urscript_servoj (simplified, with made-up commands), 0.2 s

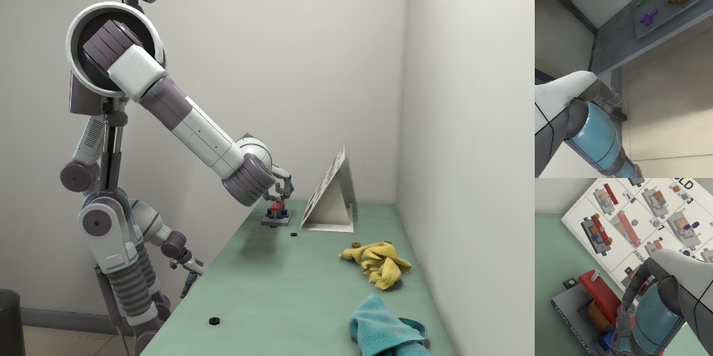R joints 52 9 -82 102 5 -93 79, 524 212 853, 6 -3 -100, 100 5 6, 9, tips 25 36 133, 28 76 136, 8 56 79. L joints -25 13 -5 88 -19 -23 26, 217 303 445, -6 16 -99, -100 -1 6, 119, tips 22 14 152, 30 -130 154, 6 -130 154. Torso joints 564. Camera 182 -1447 1281, 17 97 -20, 98 -18 0
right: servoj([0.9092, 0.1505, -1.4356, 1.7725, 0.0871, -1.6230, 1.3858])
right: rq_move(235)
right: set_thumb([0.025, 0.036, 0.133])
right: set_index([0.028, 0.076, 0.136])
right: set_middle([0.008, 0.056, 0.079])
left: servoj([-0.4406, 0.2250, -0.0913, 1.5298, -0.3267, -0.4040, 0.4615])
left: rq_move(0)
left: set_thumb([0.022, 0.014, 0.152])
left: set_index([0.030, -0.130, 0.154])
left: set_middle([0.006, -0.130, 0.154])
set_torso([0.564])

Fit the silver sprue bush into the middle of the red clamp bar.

right: servoj([0.9040, 0.1525, -1.4390, 1.7639, 0.0815, -1.6127, 1.3869])
right: rq_move(255)
right: set_thumb([0.026, 0.047, 0.128])
right: set_index([0.029, 0.062, 0.129])
left: servoj([-0.4392, 0.2257, -0.0918, 1.5304, -0.3257, -0.4049, 0.4613])
